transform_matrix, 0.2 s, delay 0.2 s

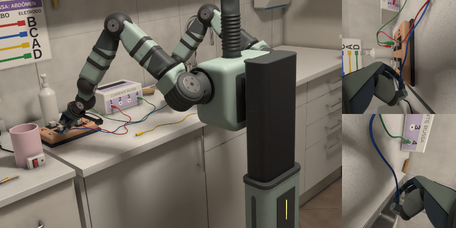R 554 -207 64, 11 -70 -70, 99 17 -2, 2, tips 14 28 90, 15 48 91, 6 38 52, -9 36 46. L 527 420 62, 31 49 -82, -90 42 -9, 2, tips 14 -28 91, 15 -48 91, 6 -38 53, -8 -35 47. Base. Camera -864 1077 614, 72 -62 -33, -67 -74 -8
right matrix: -0.130 0.986 0.105 0.554 0.690 0.167 -0.705 -0.207 -0.712 -0.019 -0.702 0.064; gripper: 0.002; thumb: 0.014 0.028 0.090; index: 0.015 0.048 0.091; middle: 0.006 0.038 0.052; ring: -0.009 0.036 0.046
left matrix: -0.296 -0.903 0.312 0.527 -0.766 0.420 0.488 0.420 -0.571 -0.094 -0.815 0.062; gripper: 0.002; thumb: 0.014 -0.028 0.091; index: 0.015 -0.048 0.091; middle: 0.006 -0.038 0.053; ring: -0.008 -0.035 0.047
base: 0.000 0.000 0.000

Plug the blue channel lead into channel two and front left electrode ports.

right matrix: -0.327 0.905 0.271 0.571 0.651 0.424 -0.630 -0.166 -0.685 -0.030 -0.728 0.092; gripper: 0.000; thumb: 0.016 0.035 0.086; index: 0.017 0.040 0.086; middle: 0.006 0.038 0.053
left matrix: -0.151 -0.956 0.250 0.534 -0.918 0.229 0.322 0.423 -0.365 -0.181 -0.913 0.093; gripper: 0.000; thumb: 0.016 -0.037 0.086; index: 0.017 -0.040 0.087; middle: 0.006 -0.037 0.053; ring: -0.008 -0.036 0.046
